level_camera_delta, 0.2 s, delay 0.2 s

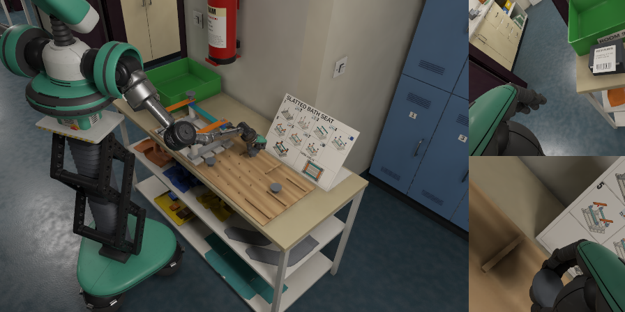R 110 1151 1385, 0 100 0, 59 0 81, 28, tips 15 23 124, 24 69 125, 7 65 125, -10 41 59, -21 40 53. L -822 889 1700, 0 100 -1, -34 0 -94, 96, tips 15 12 123, 21 -106 124, 4 -106 125, -13 -107 122, -28 -104 102. Base. Camera 1220, 1 65 76, 100 -2 0

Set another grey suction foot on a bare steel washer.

R491426505500500500485t500505499i499496500m500498499r499501499l500500500 L500500500 B500500500
